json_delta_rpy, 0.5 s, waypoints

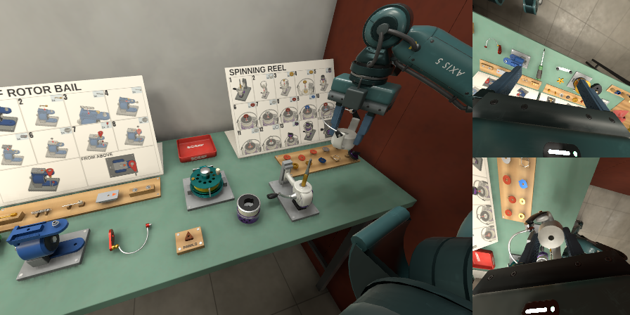R 331 -455 196, 0 -1 -100, -97 -25 0, 46. L 379 365 354, 0 0 -100, 0 100 0, 110. Base. Head -29 38. Camera 105 -42 441, 69 -38 -62, -48 -88 0

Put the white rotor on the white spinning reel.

{"right": {"position": {"x": 13.0, "y": 119.2, "z": 9.7}, "rotation": {"roll": 0.5, "pitch": 0.2, "yaw": -25.7}, "grip": 0.33}, "left": {"position": {"x": 0.0, "y": 0.1, "z": 0.0}}}
